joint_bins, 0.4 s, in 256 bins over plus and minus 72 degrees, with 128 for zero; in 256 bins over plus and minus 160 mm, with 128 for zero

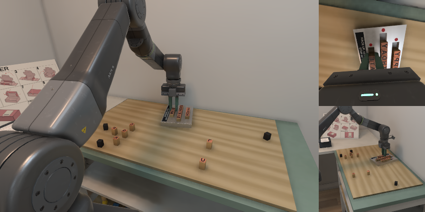R joints 5 63 52 0 64 -5, 720 -125 49, 0 0 -100, -1 -100 0, 17. Torso joints 497. Camera -87 -232 423, 89 20 -41, 20 -98 -4

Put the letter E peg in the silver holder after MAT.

128 128 128 128 128 128 74 128
